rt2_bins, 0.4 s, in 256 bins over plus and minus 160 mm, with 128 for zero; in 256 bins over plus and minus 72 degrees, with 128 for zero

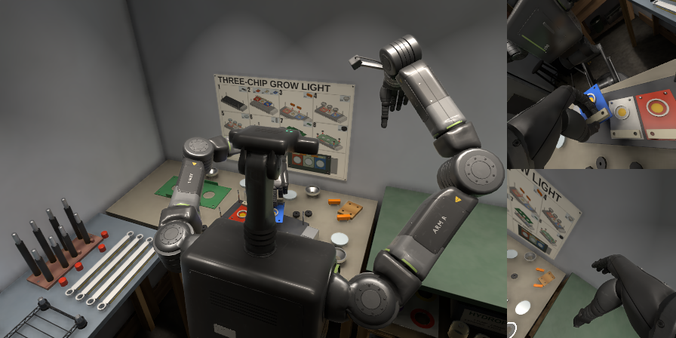R 562 -182 465, 0 0 -100, 100 0 0, 96, tips 15 -12 123, 21 106 124, 4 106 125, -13 107 122, -28 104 102. L 497 150 129, -1 0 -100, 97 25 -1, 11, tips 15 -33 124, 24 -59 125, 6 -59 125, -10 -42 56, -22 -42 51. Base. Camera -407 -222 896, 76 37 -54, 39 -92 -7

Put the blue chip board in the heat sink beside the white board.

0 128 127 128 128 128 128 0 128 128 128 128 128 128 128 128 128 128 128 128 128 128 128 136 99 123 128 128 99 255 128 128 128 128 128 128 128 128 128 128 128 128 128 128 128 128 128 128
